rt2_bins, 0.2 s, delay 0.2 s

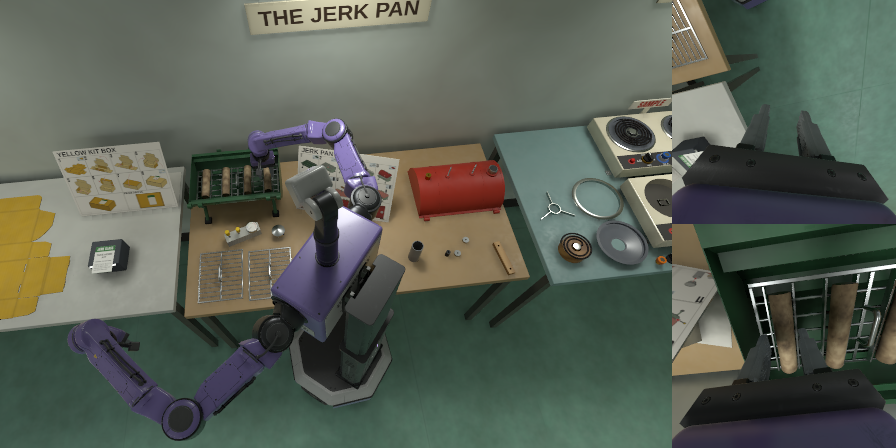R 587 -327 157, 0 0 -100, 73 68 0, 40. L 455 515 313, 0 0 -100, -27 96 0, 40. Base. Camera -227 387 1591, 26 -41 -88, -84 -54 0

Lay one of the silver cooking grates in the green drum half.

0 122 136 139 128 128 158 160 128 128 128 128 128 128 147 128 128 128
